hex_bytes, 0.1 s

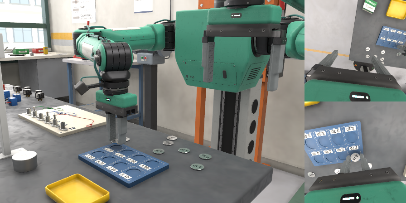R -91 261 681, 0 100 1, -73 0 68, 30. L 152 75 484, 0 100 0, -73 0 68, 110. Camera 298, 0 23 97, 100 -1 0

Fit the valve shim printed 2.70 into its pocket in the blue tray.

8027FC814800800800D05800800800800800800000
